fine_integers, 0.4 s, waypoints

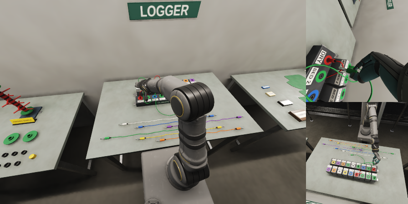R 585 133 1028, 53 -32 -78, 57 82 5, 3, tips 13 29 104, 14 51 105, 6 38 53. Base. Camera 15 147 1546, 63 -10 -77, -16 -99 0
58487,13309,102783,7604,23622,-1949,287,1293,2926,10410,1352,5106,10514,569,3838,5268,0,0,0

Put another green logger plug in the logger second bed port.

60016,10088,96699,6322,22838,-2641,0,1393,3623,10195,1446,4363,10298,569,3760,5321,-5,-9,-1
